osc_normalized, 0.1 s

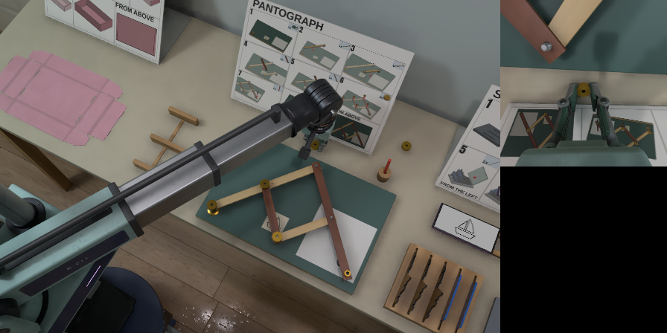R 428 706 18, 0 0 -100, -99 -11 0, 22. Base. Camera 617 131 1239, -23 33 -92, 87 48 -5

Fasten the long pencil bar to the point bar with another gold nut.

[0.005, -0.007, 0.075, 0.000, 0.000, 0.000, 0.99, 0.000, 0.000, 0.000]
